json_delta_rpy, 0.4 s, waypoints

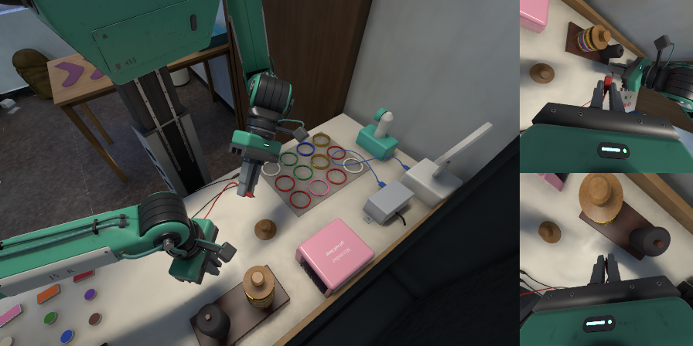R 423 -183 941, 17 11 -98, 56 -83 0, 7. L 386 -41 1053, 28 -68 -68, -13 -72 68, 11. Base. Camera 634 -213 1479, -47 42 -78, 70 71 -5

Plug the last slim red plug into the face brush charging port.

{"right": {"position": {"x": 3.2, "y": -7.4, "z": 78.5}, "rotation": {"roll": 4.6, "pitch": 5.2, "yaw": -6.8}, "grip": 0.00}, "left": {"position": {"x": 32.7, "y": 28.1, "z": 5.0}, "rotation": {"roll": 4.4, "pitch": -3.9, "yaw": -4.0}, "grip": 0.00}}
